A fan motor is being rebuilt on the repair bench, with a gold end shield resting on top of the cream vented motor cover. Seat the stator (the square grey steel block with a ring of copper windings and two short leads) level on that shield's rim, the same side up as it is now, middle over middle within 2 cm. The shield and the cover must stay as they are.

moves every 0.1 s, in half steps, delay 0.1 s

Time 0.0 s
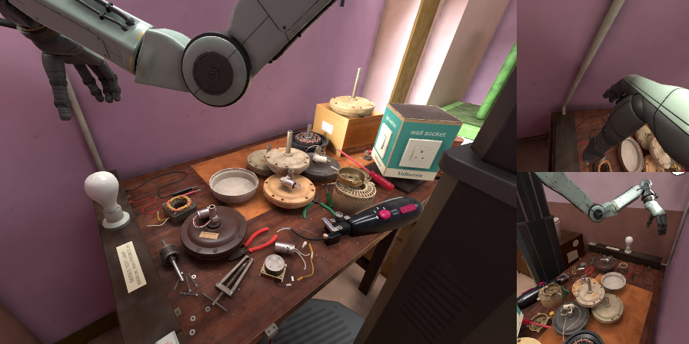C532 R399542388496600500502500600115t519487648i527625649m505626650r484626645e485515349

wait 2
Ri501500500m501500500r500488501
Ri502500500m502500500r500451492
Ri503500500m502500500r502430465
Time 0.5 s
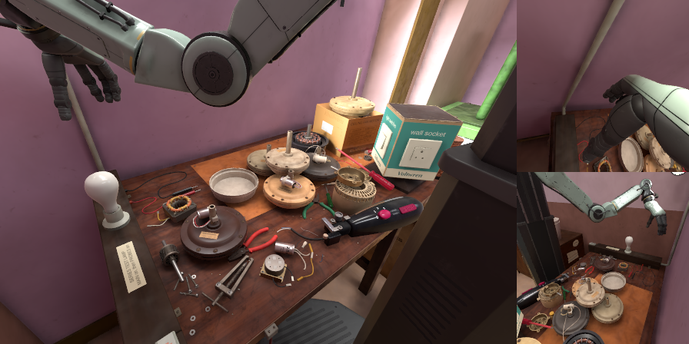C532 R399542388496600500502500600115t519487648i528625649m506626650r484618646e485515349

R500500500m502500500r503440438
Rr504472445
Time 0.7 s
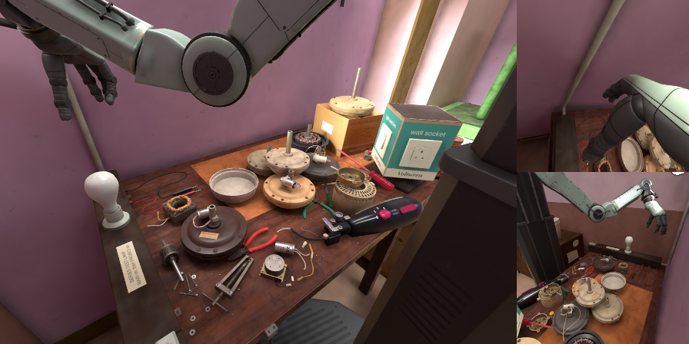C532 R399542388496600500502500600115t519487648i530625649m507626650r484563624e485515349

hold
Rr500500491
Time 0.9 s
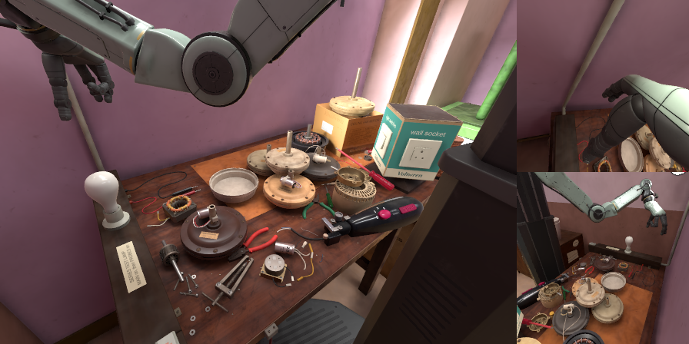C532 R399542388496600500502500600115t519487647i530625649m508626650r487548585e485515349

Rr500500497
R500494500
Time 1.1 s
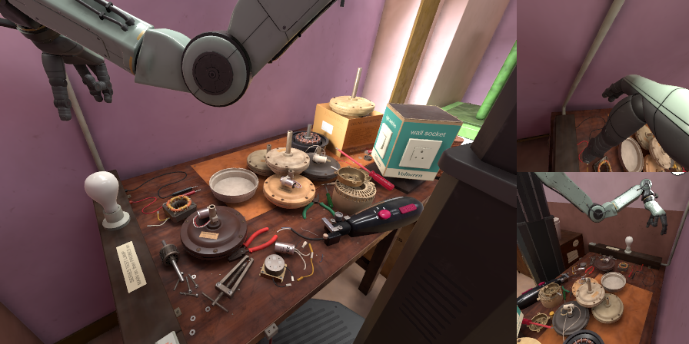C532 R399542388496600500502500600115t519487647i530625649m508626650r487548581e485515349

R500482500e500482500
R502466500e500464500
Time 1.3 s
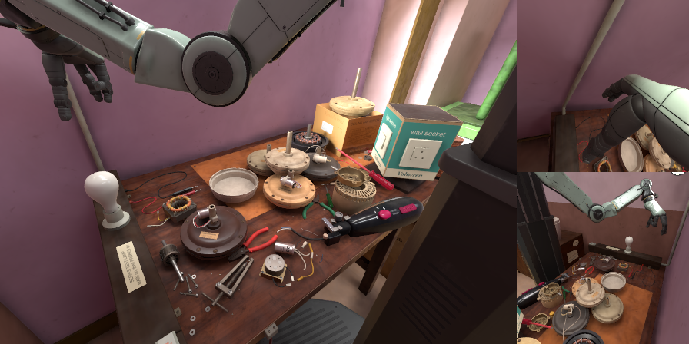C532 R399541388496600500502500600115t519487647i530625649m508626650r487548580e485513349

R502452500e500456500
R502448500e498456500
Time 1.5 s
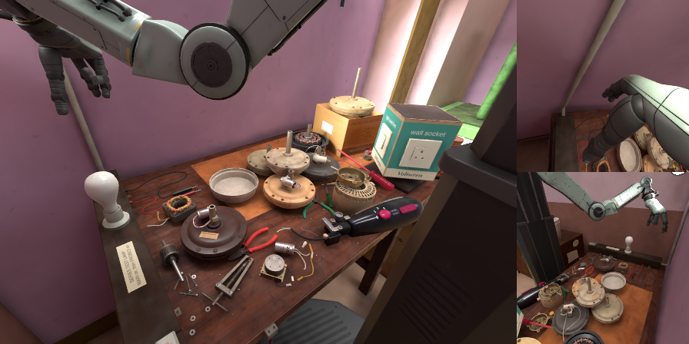C532 R399536388496600500502500600115t519487647i530625649m508626650r487548580e485508349

R500454500e498458500
R500460500e500460500
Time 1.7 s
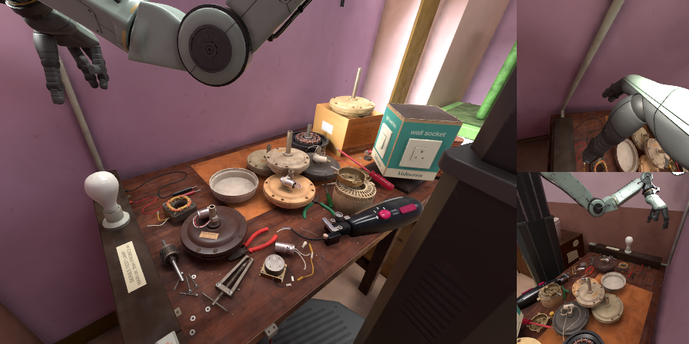C532 R399530388496600500502500600115t519487647i530625649m508626650r487548580e485504349

R500462500e500460500
R500462500e500460500
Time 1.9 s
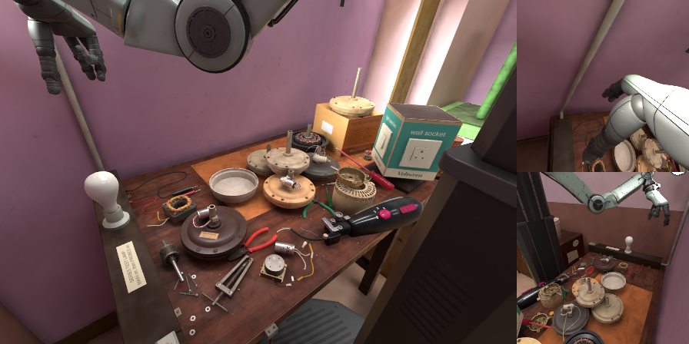C532 R399526388496600500502500600115t519487647i530625649m508626650r487548580e485499349

R500472500e504464499
R502488500e504478499
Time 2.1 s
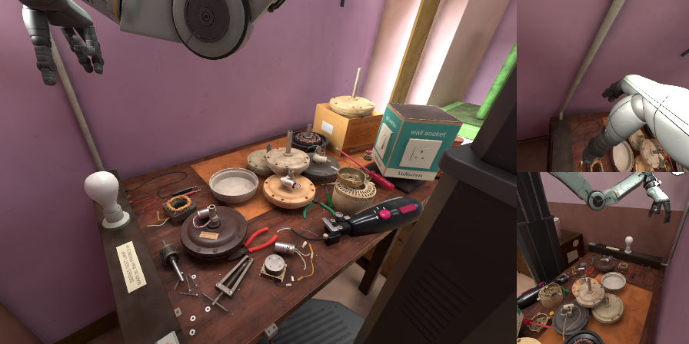C532 R399522388496600500502500600115t519487647i530625649m508626650r487548580e485495349

hold
R500500500
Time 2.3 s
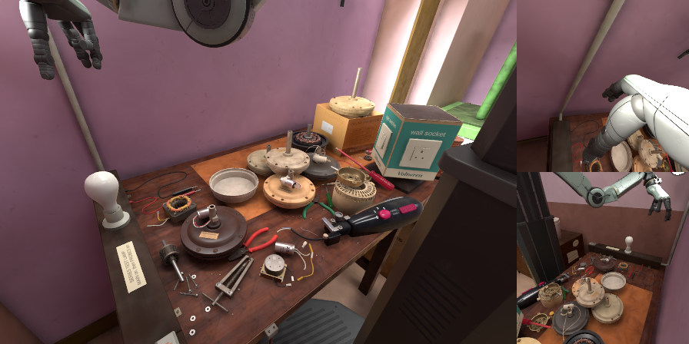C532 R399521388496600500502500600115t519487647i530625649m508626650r487548580e485494349

hold
hold
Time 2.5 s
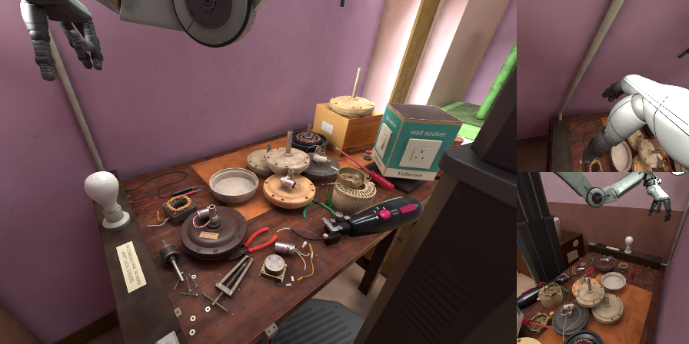C532 R399521388496600500502500600115t519487647i530625649m508626650r487548580e485494349

R517526497500510502500
R536554492501520504500
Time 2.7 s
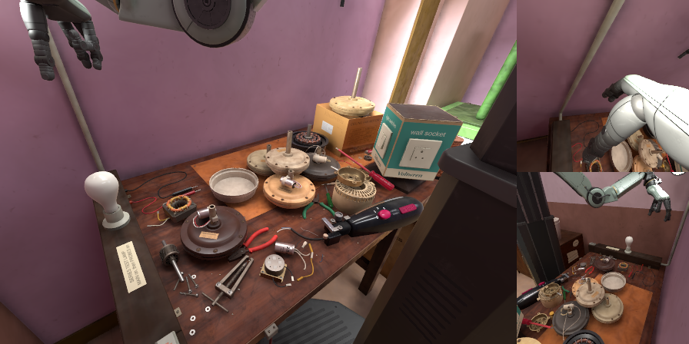C532 R399522388496600500503500600115t519487647i530625649m508626650r487548580e486495349

R549576487501526506500
R555584486501528506500
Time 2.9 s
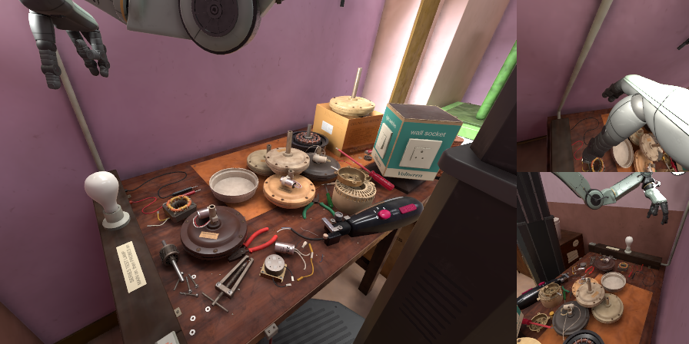C532 R404529387494600501512500599115t519487647i530625649m508626650r487548580e491500347

R559588487503530507500
R559586487503530507500
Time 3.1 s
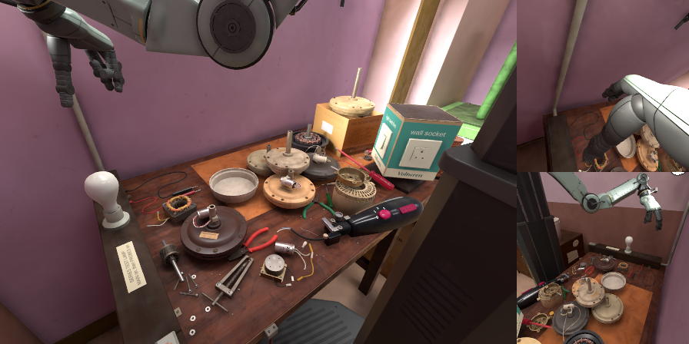C532 R410539385491600503523499597115t519487647i530625649m508626650r487548580e497504346

R559586485503528509500
R561584485503526509500
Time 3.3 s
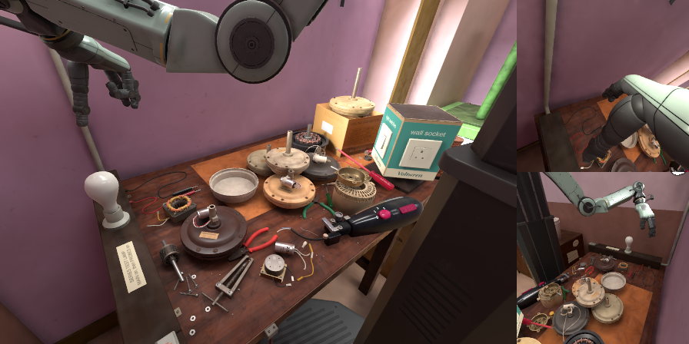C532 R415546384489599504531499595115t519487647i530625649m508626650r487548580e500506345

R563584484505526509500
R565582484504526511500
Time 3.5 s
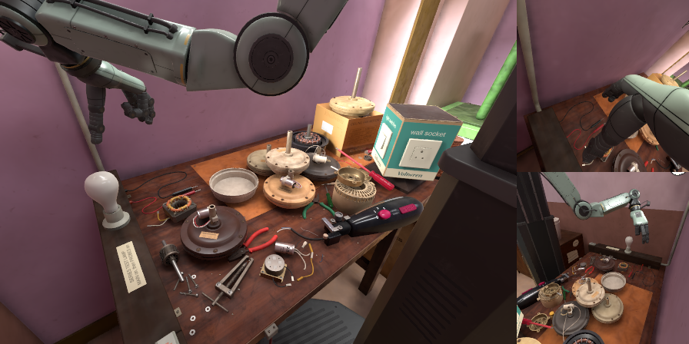C532 R423558382486599508543499590115t519487647i530625649m508626650r487548580e509512344

R566582480504526511500
R566580478504524513500
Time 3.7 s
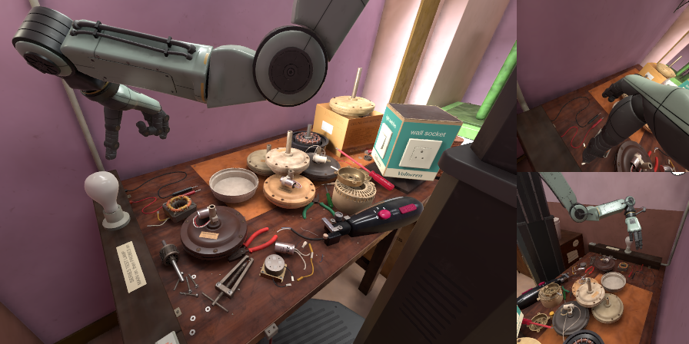C532 R430567381482598511552500585115t519487647i530625649m508626650r487548580e516515343

R564580478506524515500
R560580477508524515500
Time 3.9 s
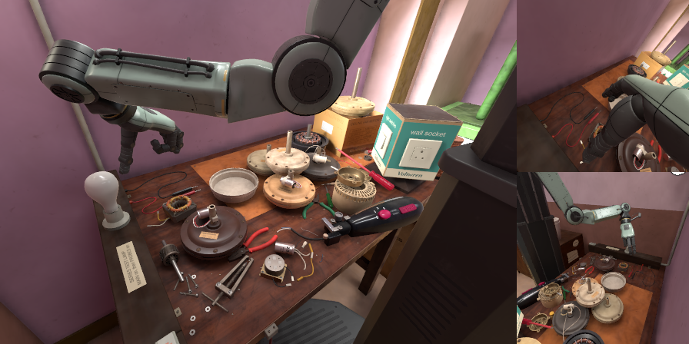C532 R437576378478596515560501580115t519487647i530625649m508626650r487548580e522518342

R548572481508520515500
R532558487506516513500
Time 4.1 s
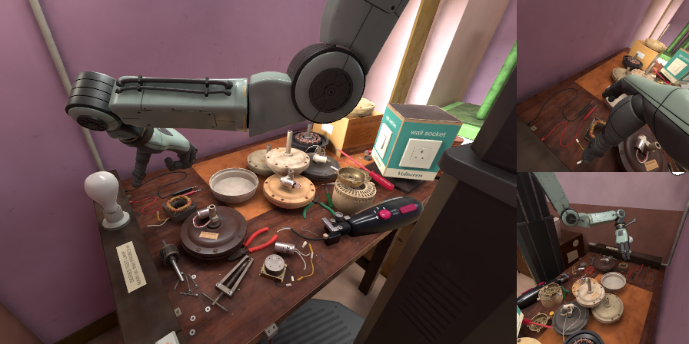C532 R443585376474594520566502575115t519487647i530625649m508626650r487548580e527519341

R517540493503512509500
R509524497501506504500
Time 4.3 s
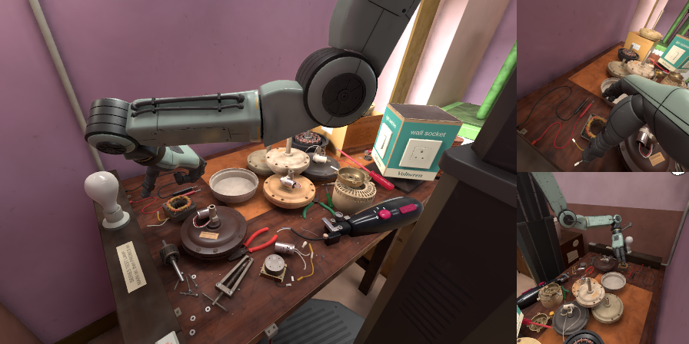C532 R446590375470592524570504571115t519487647i530625649m508626650r487548580e528519340

R502512498500502502500
hold
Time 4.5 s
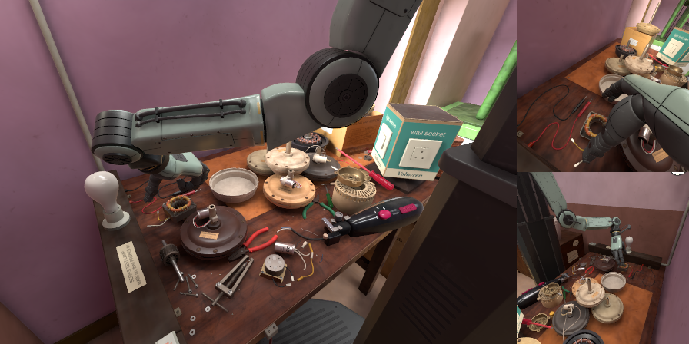C532 R447593375470592525571505570115t519487647i530625649m508626650r487548580e528519340

R500500500
R500500500500500500500
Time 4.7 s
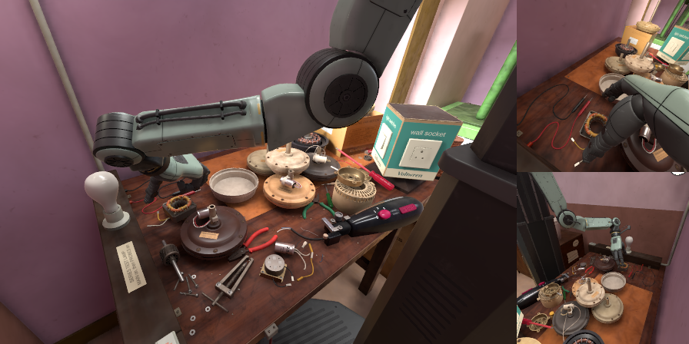C532 R447593375469592525572505570115t519487647i530625649m508626650r487548580e528519340

hold
hold
R497524506t500503501i500494501m500497500
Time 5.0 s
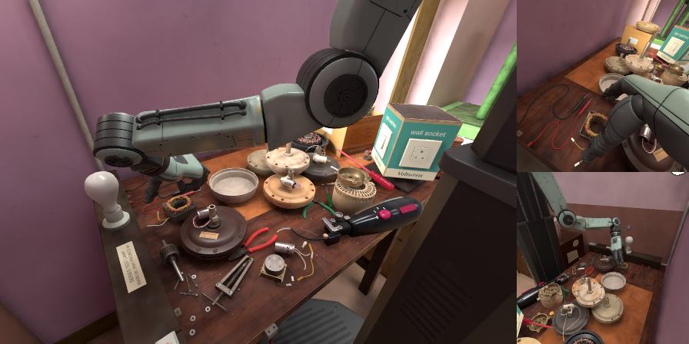C532 R447593375469592525572505570115t519487647i530625649m508626650r487548580e528519340

R494550509t500507501i500491501m500493500
R495558507t500510501i500489500m500490500
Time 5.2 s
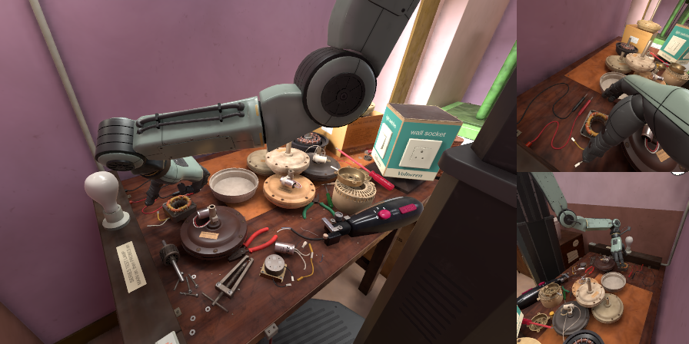C532 R446598376469592525572505570112t520490648i530619650m508623650r487548580e525519340

R497554504t500511500i500490500m500489500
R500540500t500510500i500490500m500489500
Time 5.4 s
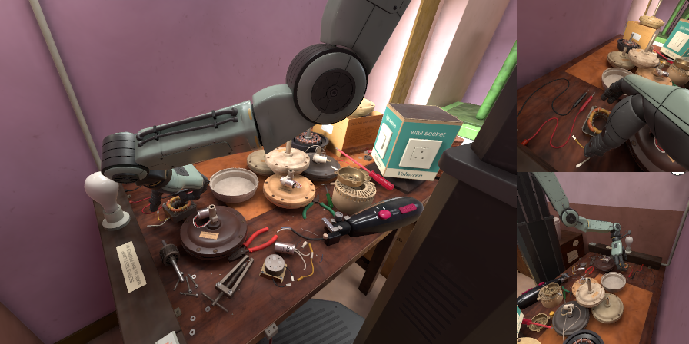C532 R446605376470592525572505570097t520497649i530612650m508615650r487548580e522518340

R500524500t500510500i500489500m500489500
R502510500t500510500i500489500m500489500
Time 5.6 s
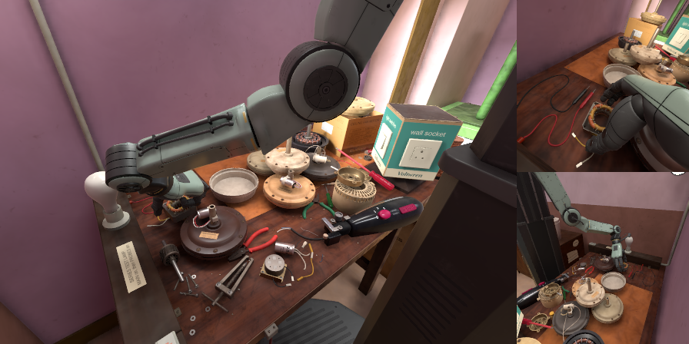C532 R446608376469592525572505570084t520503649i530605650m508608650r487548580e521517340

Rt500511500i500489500m500489500
Rt500511500i500501500m500489500
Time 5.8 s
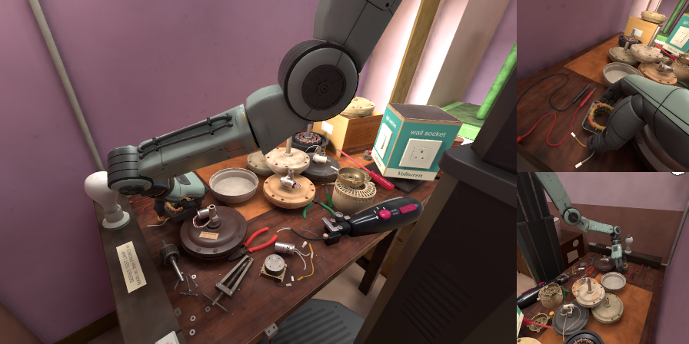C532 R446608376469592525572505570072t520510649i530601650m508602650r487548580e521517340

Rt500510500m500494500
Rt501512500i500494500m500495499r500500499
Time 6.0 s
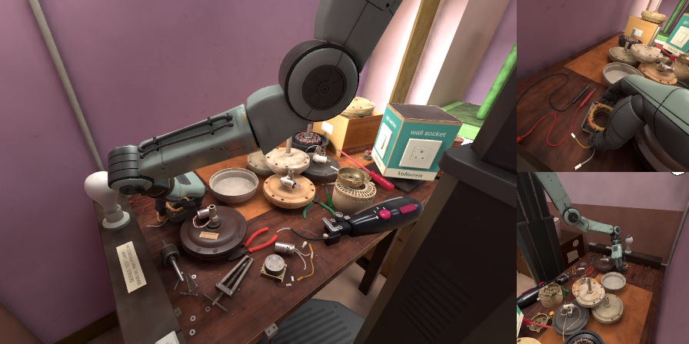C532 R446608376469592525571505570070t519511649i530602650m508600650r487548580e521517340

Rt502526497i499485499m500488497r500500496
Rt503538493i499479498m500481495
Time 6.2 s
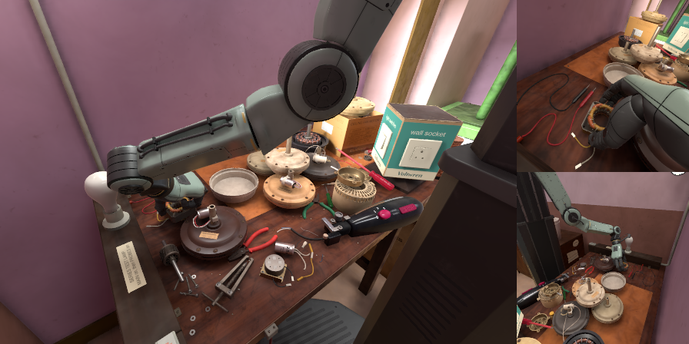C532 R446608376469592525571505570068t520513649i531600650m508600650r487548578e521517340

Rr500500496
Rt502539492i499479497m499479495r500500497
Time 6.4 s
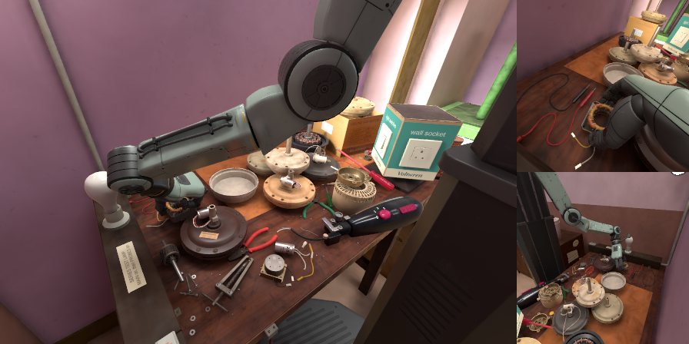C532 R446608376469592525571505570067t520513649i531599650m508599650r487548576e521517340

Rr500500497
Rr500500497
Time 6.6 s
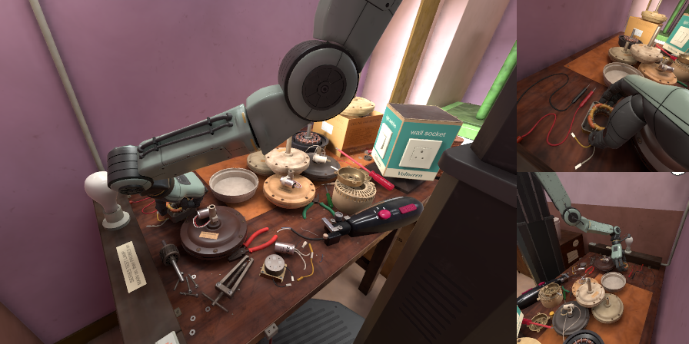C532 R446608376469592525572505570067t520513649i531599650m508599650r487549574e521517340

Rr500501497
hold
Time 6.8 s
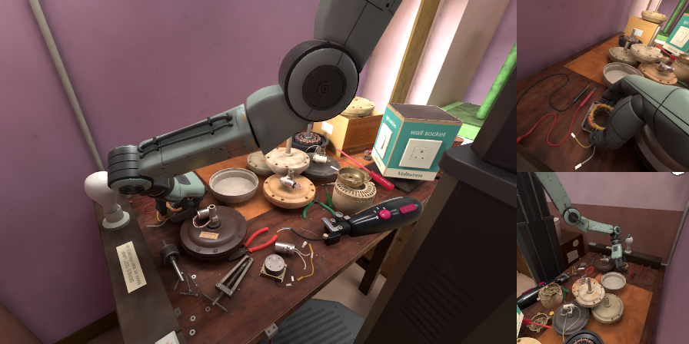C532 R446608376469592525572505570067t519513649i531599650m508599650r487549572e521517340

Rr500501497
R498498498
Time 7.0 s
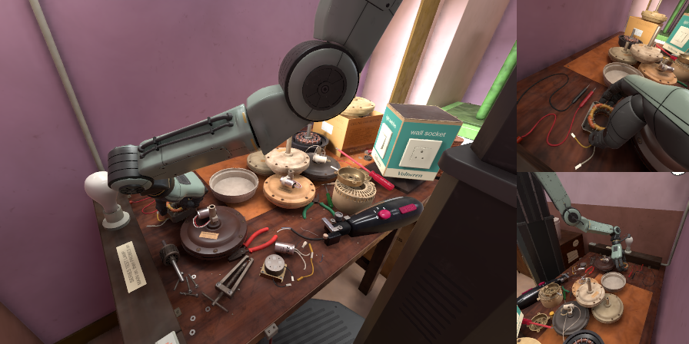C532 R446608376469592525572505570067t519513649i531599650m508599650r487550570e521517340

R498484498
R498468498r499501498
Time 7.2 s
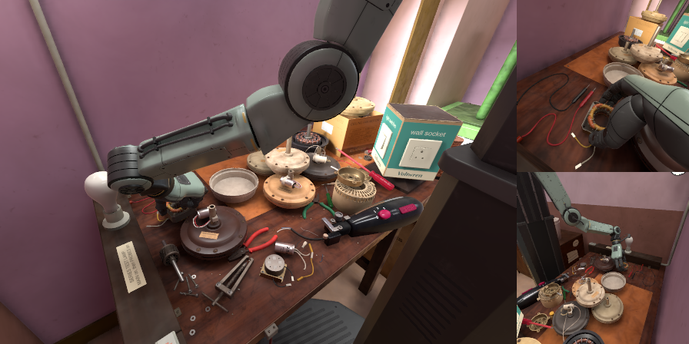C532 R446607376469592525572505570067t519513649i531599650m508599650r487550569e521517340

R501446504500496500500
R512426512498490500500
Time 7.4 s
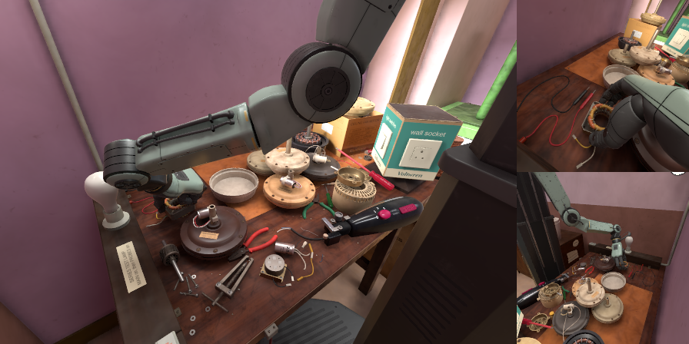C532 R445602376469592524571505571067t519513649i531599650m508599650r486551568e524518341

R525422524498486500500
R533428534498484500500
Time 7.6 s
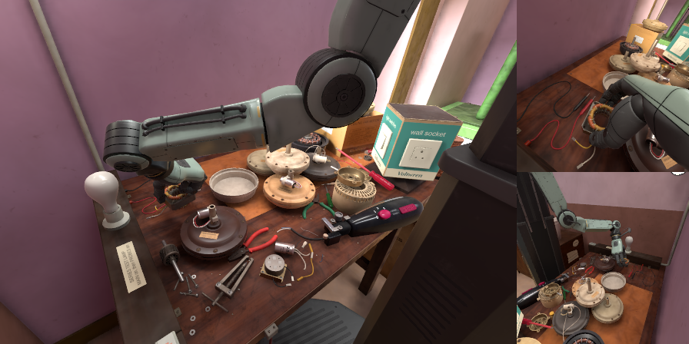C532 R448593379468592521567506574067t519513649i531599650m508599650r486551567e532521342

R540430543498480500500t504539491r500501500
R545430550498478502500
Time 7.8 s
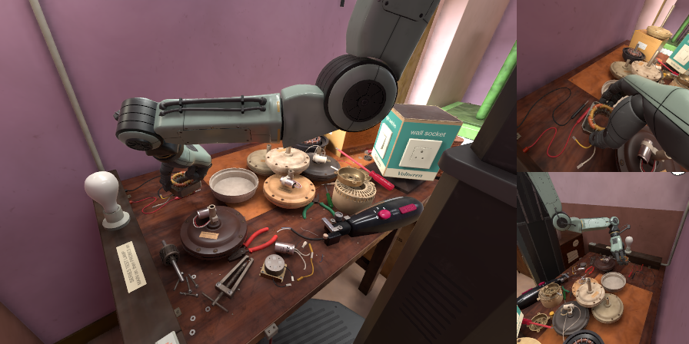C532 R452586383467593517561507579067t519513649i531599650m508599650r486551567e541522342

R552430555498476502500
R557432560498474500500
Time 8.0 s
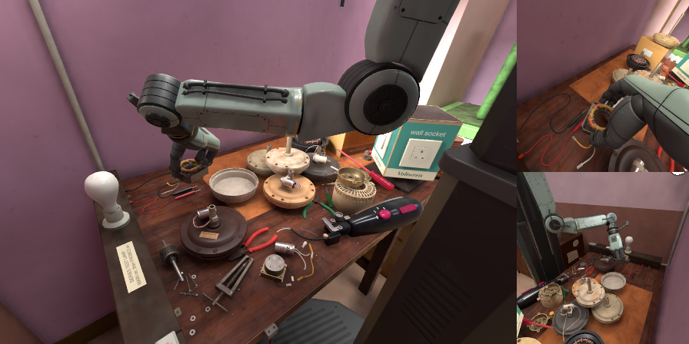C532 R457579389465593513553508584067t519513649i531599650m508599650r486552567e550523343

R563434563498474500500
R563436563498474500500
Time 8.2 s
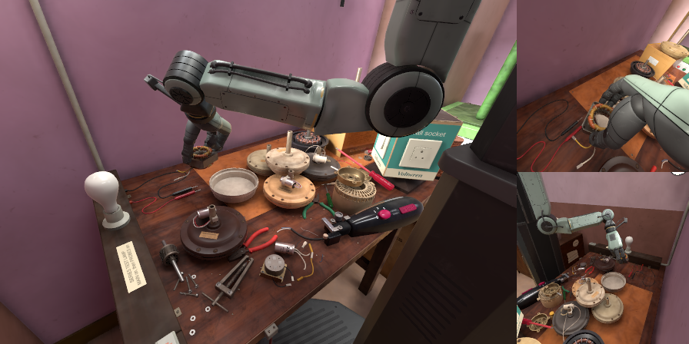C532 R464572396465593507544510589067t519513649i531599650m508599650r486552567e558523342

R564442559498474500500
R562450554498474500500
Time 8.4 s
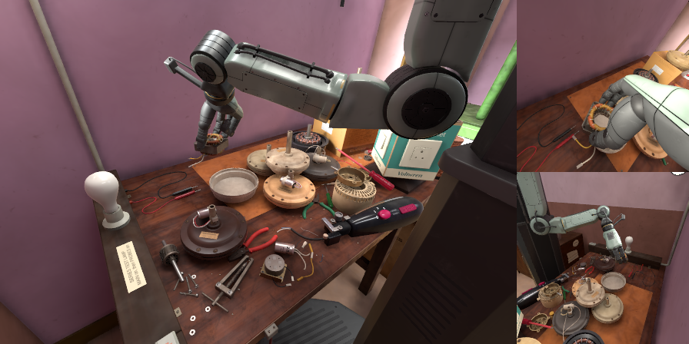C532 R471566402464593502535511593067t519513649i531599650m508599650r486552567e564523339

R561454552496476499500
R558458546496478499500t505539492
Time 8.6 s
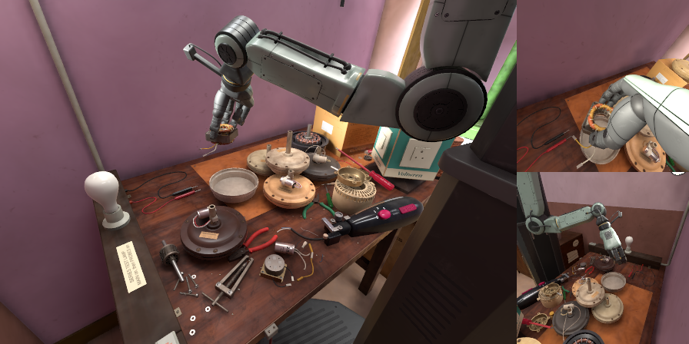C532 R478561408464593497526513596067t519513649i531599650m508599650r486552567e567523336

R556464541498478500500
R557468539498478500500
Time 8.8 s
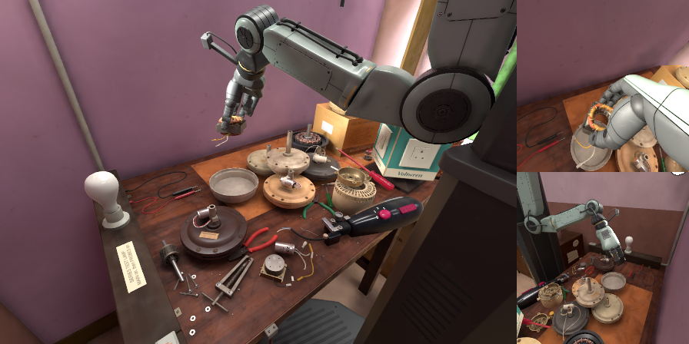C532 R484557412465593492517515597067t520513649i531599650m508599650r486552567e567523333

R559470536498480500500
R562472532498480500500
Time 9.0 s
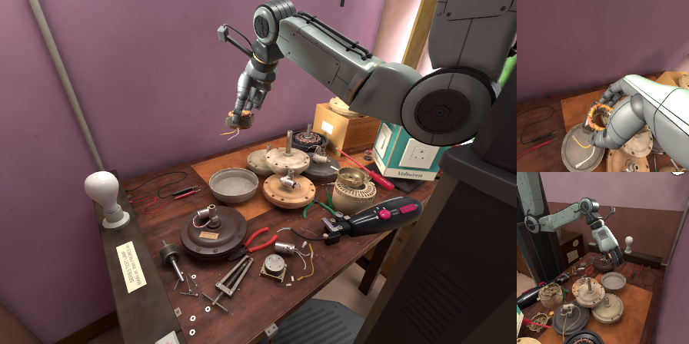C532 R491554416465593488509516598067t520513649i531599650m508599650r486552567e566522331

R564476528498480502500
R567480523498480502500
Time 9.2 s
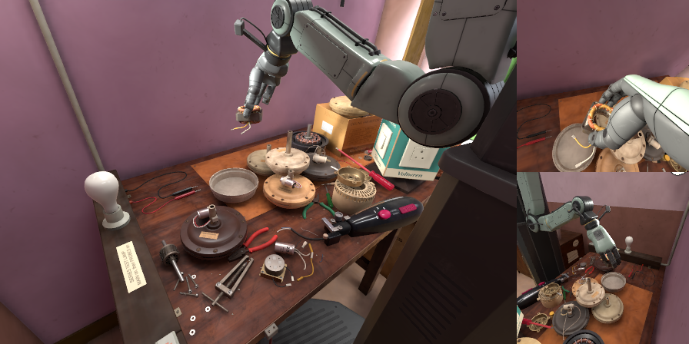C532 R498552419465592484501517598067t520513649i531599650m508599650r486552567e565522329

R568484517498478500500
R571486513500480502500
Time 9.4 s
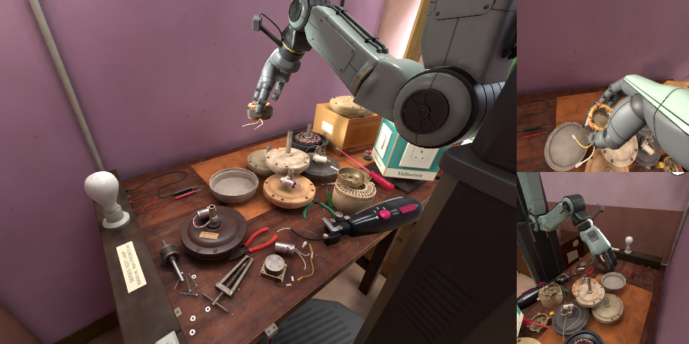C532 R505550421466592480493518598067t520513649i531599650m508599650r486552567e562522328

R574492508500480502500
R575496500500480502500
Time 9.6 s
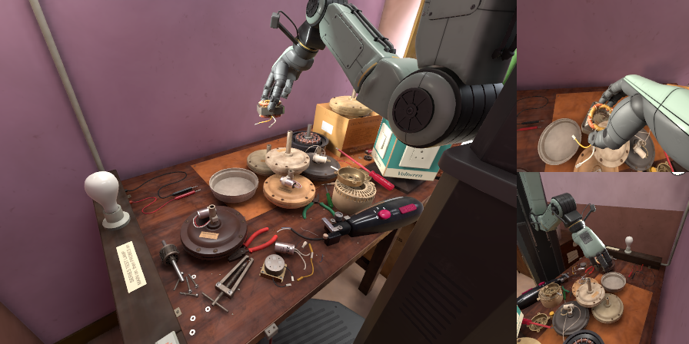C532 R513549422467592478485518597067t520513649i531599650m508599650r486552567e560522327

R576498496500482502500
R577504490500482502500
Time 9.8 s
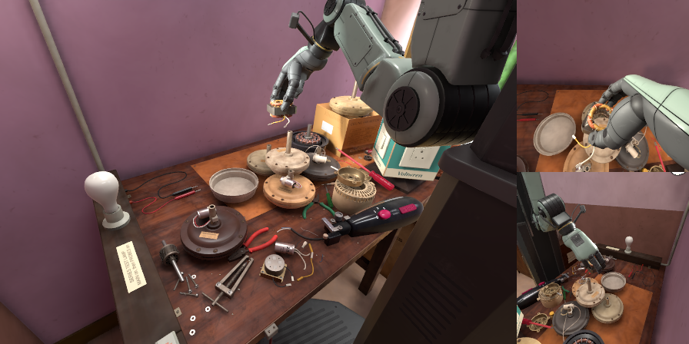C532 R520549422467591476480518596067t520513649i531599650m508599650r486552567e559522327

R577508484500482502500
R579512476502482500500
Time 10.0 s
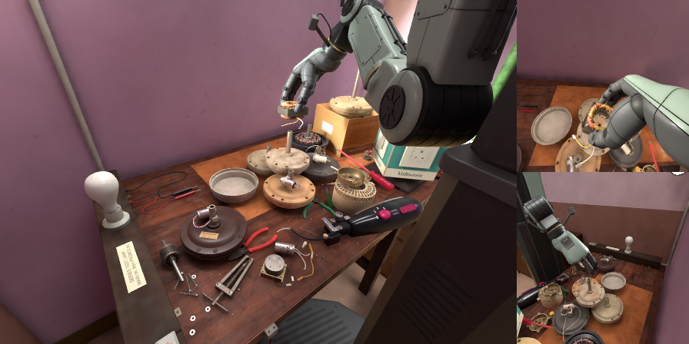C532 R530551420467591473471517594067t520513649i531599650m508599650r486552567e555522326

R578516468502482500500
R577522462502484502500
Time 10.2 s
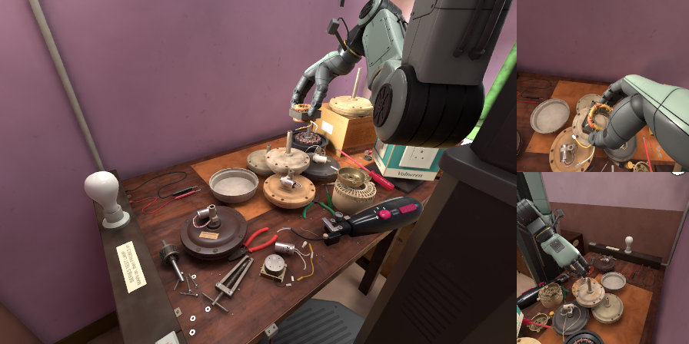C532 R539553417468591473465515592067t520513649i531599650m508599650r486552567e553522326

R576528455502484502500
R575534449504484501500
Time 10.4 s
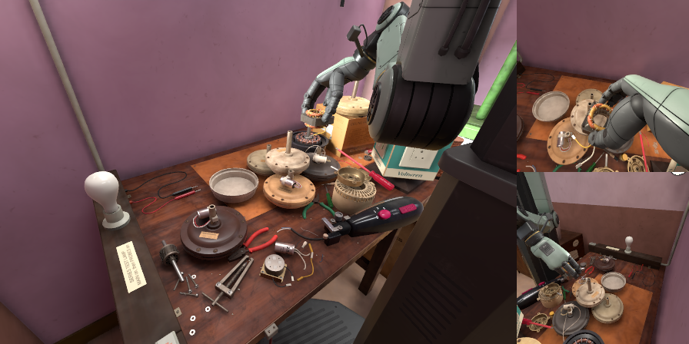C532 R547556412468591472459513590067t520513649i531599650m508599650r486552567e550522325

R573536447504486501500
R570542444504486501500
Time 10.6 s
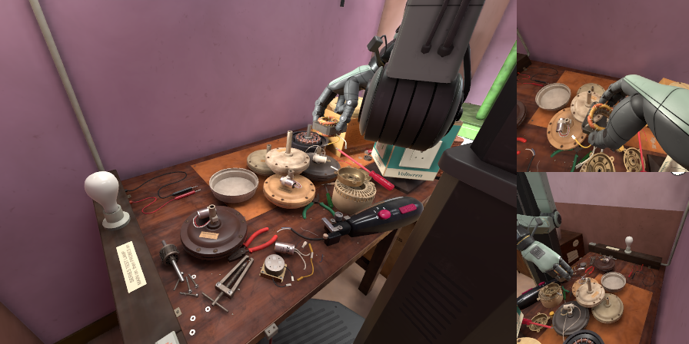C532 R556560406469591473454510588067t520513649i531599650m508599650r486552567e546522326

R566548444504484501500
R555550450502484500500
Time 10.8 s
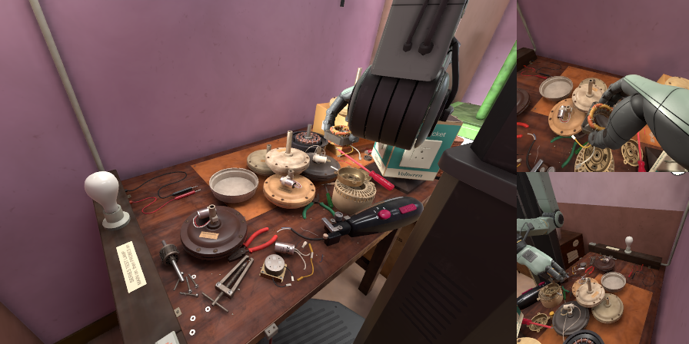C532 R563565400469591474450507586067t520513649i531599650m508599650r486552567e544522327

R540548462502486500500
R526542474502488500500
